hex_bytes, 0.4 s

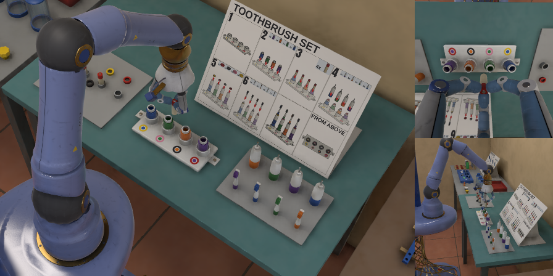R -36 1203 935, -1 100 0, -41 0 91, 9, tips 0 -13 131, 11 6 132, -10 6 132. Base. Camera 2186, 3 82 57, 100 -4 0

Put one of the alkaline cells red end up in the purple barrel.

6304AD861800800800FFF800800800800800800800800800800800800
